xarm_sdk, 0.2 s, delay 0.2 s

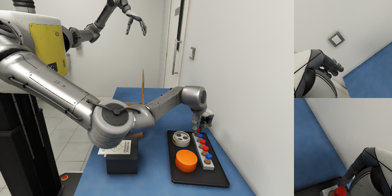R 778 -58 55, -1 0 -100, 82 57 0, 11, tips 15 29 134, 17 65 136, 7 47 81, -11 44 72. L 448 506 463, 0 0 -100, -100 0 0, 104, tips 9 10 133, 25 -112 135, 6 -113 135, -11 -113 131. Base. Camera 492 -668 480, 4 92 -40, 100 -3 4
right.set_servo_cartesian([777.5, -58.0, 54.9, -179.8, -0.2, 124.8])
right.set_gripper_position(90)
right.move_thumb(15.0, 29.0, 134.2)
right.move_index(16.6, 65.4, 135.8)
right.move_middle(6.7, 47.0, 80.6)
right.move_ring(-10.5, 43.7, 71.7)
left.set_servo_cartesian([448.1, 505.6, 463.4, 179.9, -0.1, -90.0])
left.set_gripper_position(850)
left.move_thumb(8.8, 9.9, 133.1)
left.move_index(24.9, -112.5, 134.8)
left.move_middle(6.5, -112.6, 135.3)
left.move_ring(-11.4, -113.2, 131.3)
base.move(0.0, 0.0, 0.0)

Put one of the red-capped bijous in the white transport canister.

right.set_servo_cartesian([777.2, -58.8, 90.5, -179.8, -0.2, 124.8])
right.set_gripper_position(0)
right.move_thumb(15.6, 36.8, 131.9)
right.move_index(18.8, 53.1, 131.8)
right.move_middle(6.7, 47.0, 77.6)
right.move_ring(-10.5, 43.7, 68.7)
left.set_servo_cartesian([448.0, 505.6, 463.4, 179.9, 0.0, -90.0])
